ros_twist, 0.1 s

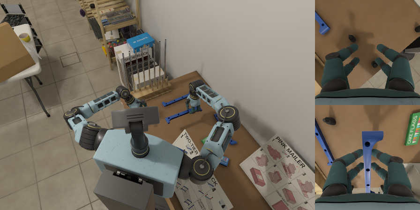R 562 -127 134, -1 0 -100, -75 -66 0, 14, tips 19 -15 131, 19 15 131, -19 15 131, -19 -15 131. L 462 164 93, 4 -54 -84, -100 -7 0, 40, tips 19 28 131, 19 -28 132, -19 -28 131, -19 28 131. Base. Camera -264 -177 1273, 56 19 -81, 31 -95 -1

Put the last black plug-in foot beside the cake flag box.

right_twist: {linear: {x: 0.000, y: 0.000, z: 0.000}, angular: {x: 0.00, y: 0.00, z: 0.00}}
right_gripper: {position: 0.000}
right_thumb: {thumb_x: 0.000, thumb_y: 0.000, thumb_z: 0.000}
right_index: {index_x: 0.000, index_y: 0.000, index_z: 0.000}
right_middle: {middle_x: 0.000, middle_y: 0.000, middle_z: 0.000}
right_ring: {ring_x: 0.000, ring_y: 0.000, ring_z: 0.000}
left_twist: {linear: {x: 0.130, y: -0.110, z: 0.014}, angular: {x: -0.43, y: -0.07, z: 0.38}}
left_gripper: {position: 0.040}
left_thumb: {thumb_x: 0.000, thumb_y: 0.000, thumb_z: 0.000}
left_index: {index_x: 0.000, index_y: 0.000, index_z: 0.000}
left_middle: {middle_x: 0.000, middle_y: 0.000, middle_z: 0.000}
left_ring: {ring_x: 0.000, ring_y: 0.000, ring_z: 0.000}
cmd_vel: {linear: {x: 0.000, y: 0.000}, angular: {z: 0.00}}
